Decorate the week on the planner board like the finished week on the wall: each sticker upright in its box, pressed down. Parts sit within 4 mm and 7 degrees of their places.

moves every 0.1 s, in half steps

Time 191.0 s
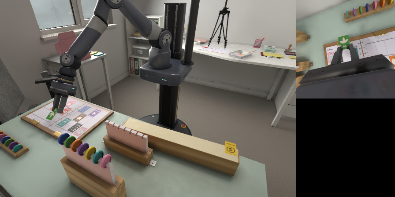C531 R393604392476579444410503543026e454497460

R419530565503502497500
R420530568
R418530569500502500500
R420530568502504501500
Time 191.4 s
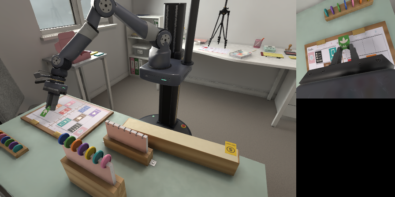C531 R375611407477580445410504544026e443506467

R419528565500504503500
R419526562499502507500
R433520550499502507500
R451514535499502504500
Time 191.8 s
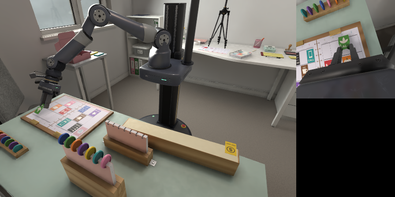C531 R357617420473580446411501546026e434516474

R470508522499502504500
R484502512
R492500506
R497498503
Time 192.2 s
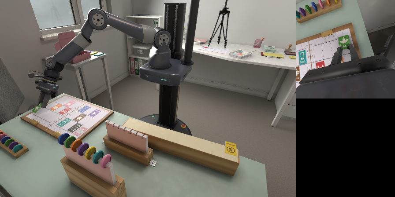C531 R352619423471579446411500546026e432520476

R500498503
hold
hold
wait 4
R504498498
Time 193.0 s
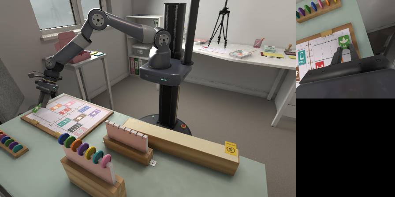C531 R352619424471579446412500547026e432520476

hold
hold
hold
R503508503500500503500
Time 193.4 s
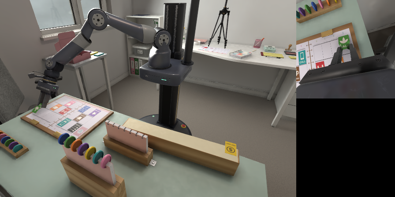C531 R353619423471579446412500547026e432520476

R505518504
R504518501499498502500
R502510501
hold
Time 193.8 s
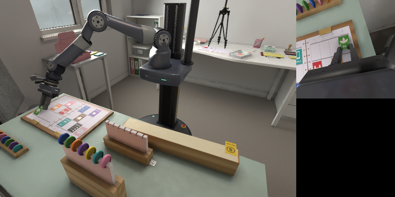C531 R353623423471578445411499546026e431522476

hold
hold
R503496500500500500516
hold
